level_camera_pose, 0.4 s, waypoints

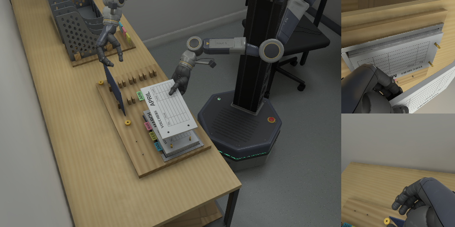R -238 800 974, 46 72 -53, -87 22 -45, 24, tips 15 27 125, 21 66 126, 4 66 126, -12 66 121, -27 69 109. L -30 921 902, -53 -13 -84, 6 -99 12, 4, tips 16 -34 125, 21 -55 125, 4 -53 125, -12 -53 120, -27 -53 109. Base. Camera 1843, -3 75 66, 100 3 0
R440700493546572447413522455024t500500500i500500500m500500500r500500500l500500500 L493730475447487416506401512004t500500500i500500500m500500500r500500500l500500500 B500500500

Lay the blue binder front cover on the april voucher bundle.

R434705501522585452410499457020t500503500i500497500m500498500r500498500l500497500 L492739475452495412500400506000t497483494i499510496m500504498
